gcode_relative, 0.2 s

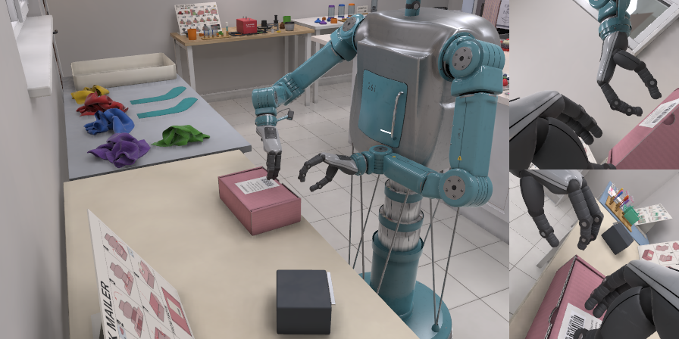R 452 -71 114, 9 -3 -99, 25 97 -1, 26, tips 15 26 124, 21 67 125, 4 68 125. L 381 27 111, 77 -9 -63, -63 8 -78, 37, tips 15 -20 124, 21 -72 125, 4 -74 125. Base. Camera 957 1033 718, -34 -83 -44, -92 39 -3

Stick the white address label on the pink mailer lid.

T1 G91 G1 X0.0 Y0.0 Z0.0 A0.0 B0.0 C0.0 S26.0
T2 G91 G1 X12.3 Y40.3 Z11.4 A0.0 B-1.3 C-2.7 S64.4
T2 M100 (thumb) 0.0 11.0 0.0
T2 M100 (index) -0.6 -11.0 0.0
T2 M100 (middle) 0.0 -11.3 0.0
